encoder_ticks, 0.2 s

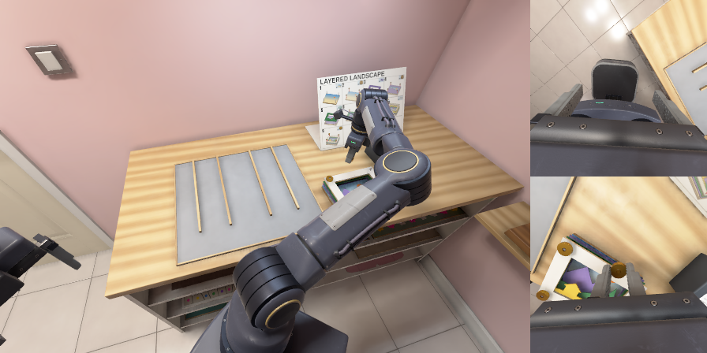R joints -51 -53 -95 55 -63 88 -64, -9 -766 113, 1 0 -100, -13 -99 -1, 23. L joints -47 25 -5 86 -13 83 45, 376 -12 292, 0 0 -100, 0 -100 0, 110. Torso joints 479. Base. Head -64 48. Camera 4 -74 691, 29 -61 -74, -90 -43 0
1465,1442,972,2668,1334,3052,1322,23,1516,2332,1991,3027,1903,2992,2561,110,479,0,0,2048,1314,2591

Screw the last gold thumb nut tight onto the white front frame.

1462,1419,969,2576,1313,3078,1139,0,1516,2332,1991,3027,1903,2992,2561,110,479,0,0,2048,1316,2592
